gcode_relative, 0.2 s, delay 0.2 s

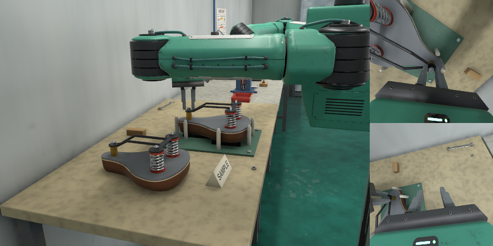R 514 -245 191, 61 1 -79, 2 -100 0, 46. L 532 -57 121, 0 0 -100, 92 40 0, 20. Base. Camera 118 969 414, 37 -88 -31, -93 -38 -3

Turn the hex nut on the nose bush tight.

T2 G91 G1 X0.9 Y-0.9 Z1.2 A-0.3 B-0.3 C4.0 S20.0
